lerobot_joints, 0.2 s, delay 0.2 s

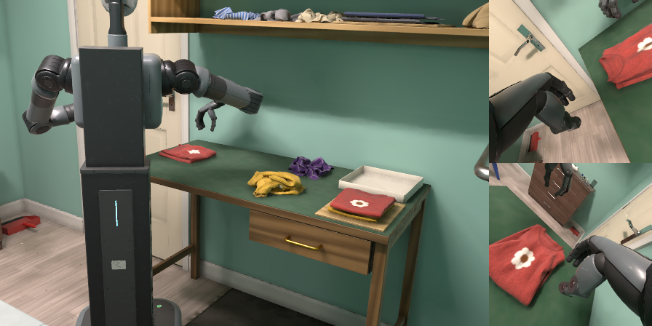R joints 23 66 -21 97 92 -66 -41, 574 -337 126, 1 0 -100, 52 85 0, 45, tips 17 16 123, 26 77 125, 6 78 124, -15 78 121. L joints 34 31 -48 112 26 -75 36, 551 2 125, 0 1 -100, -88 48 0, 35, tips 16 -21 124, 26 -73 124, 6 -73 125, -15 -73 121. Torso joints 680. Base. Camera -1670 -205 637, 95 -13 -29, -13 -99 3
{"right_j1.pos": 23.1, "right_j2.pos": 66.3, "right_j3.pos": -20.6, "right_j4.pos": 97.1, "right_j5.pos": 92.5, "right_j6.pos": -65.6, "right_j7.pos": -41.0, "right_grip.pos": 47, "right_thumb_x.pos": 17.1, "right_thumb_y.pos": 16.2, "right_thumb_z.pos": 123.4, "right_index_x.pos": 26.3, "right_index_y.pos": 77.5, "right_index_z.pos": 124.5, "right_middle_x.pos": 5.6, "right_middle_y.pos": 77.8, "right_middle_z.pos": 124.4, "right_ring_x.pos": -15.3, "right_ring_y.pos": 77.7, "right_ring_z.pos": 121.4, "left_j1.pos": 33.9, "left_j2.pos": 31.4, "left_j3.pos": -48.0, "left_j4.pos": 112.3, "left_j5.pos": 26.1, "left_j6.pos": -75.2, "left_j7.pos": 36.4, "left_grip.pos": 36, "left_thumb_x.pos": 16.4, "left_thumb_y.pos": -21.2, "left_thumb_z.pos": 123.5, "left_index_x.pos": 25.9, "left_index_y.pos": -72.7, "left_index_z.pos": 124.4, "left_middle_x.pos": 5.6, "left_middle_y.pos": -72.5, "left_middle_z.pos": 124.8, "left_ring_x.pos": -14.9, "left_ring_y.pos": -72.9, "left_ring_z.pos": 120.8, "t1.pos": 680.1, "forward.pos": 0.0, "left.pos": 0.0, "turn_left.pos": 0.0}

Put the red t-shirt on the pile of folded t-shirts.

{"right_j1.pos": 28.3, "right_j2.pos": 61.4, "right_j3.pos": -24.2, "right_j4.pos": 93.2, "right_j5.pos": 91.9, "right_j6.pos": -68.4, "right_j7.pos": -45.5, "right_grip.pos": 52, "right_thumb_x.pos": 17.2, "right_thumb_y.pos": 13.6, "right_thumb_z.pos": 123.4, "right_index_x.pos": 26.3, "right_index_y.pos": 80.4, "right_index_z.pos": 124.5, "right_middle_x.pos": 5.6, "right_middle_y.pos": 79.7, "right_middle_z.pos": 124.4, "right_ring_x.pos": -15.3, "right_ring_y.pos": 80.7, "right_ring_z.pos": 121.4, "left_j1.pos": 34.7, "left_j2.pos": 22.5, "left_j3.pos": -52.9, "left_j4.pos": 108.1, "left_j5.pos": 12.7, "left_j6.pos": -83.2, "left_j7.pos": 52.5, "left_grip.pos": 52, "left_thumb_x.pos": 16.4, "left_thumb_y.pos": -13.6, "left_thumb_z.pos": 123.5, "left_index_x.pos": 26.8, "left_index_y.pos": -80.2, "left_index_z.pos": 124.4, "left_middle_x.pos": 5.6, "left_middle_y.pos": -80.4, "left_middle_z.pos": 124.8, "left_ring_x.pos": -15.9, "left_ring_y.pos": -80.4, "left_ring_z.pos": 120.8, "t1.pos": 680.1, "forward.pos": 0.0, "left.pos": 0.0, "turn_left.pos": 0.0}
